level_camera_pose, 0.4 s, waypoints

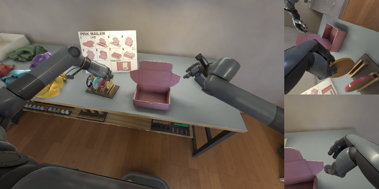R 246 402 482, -47 82 33, 57 0 82, 30, tips 17 23 124, 26 70 125, 6 70 124, -13 40 67. L -208 464 516, 15 87 48, -95 0 30, 3, tips 17 -35 123, 24 -54 124, 6 -54 125, -13 -41 61. Base. Head 10 50. Camera 608, 0 77 64, 100 0 0
R562601370453582533557500582030t500500500i500500500m500500500r500500500 L448616379515587548405500530003t500500500i500500500m500500500r500500500 B500500500 E500500

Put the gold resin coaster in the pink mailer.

L462607368499590545404487523000t501487496i499508497m500506497r500499496
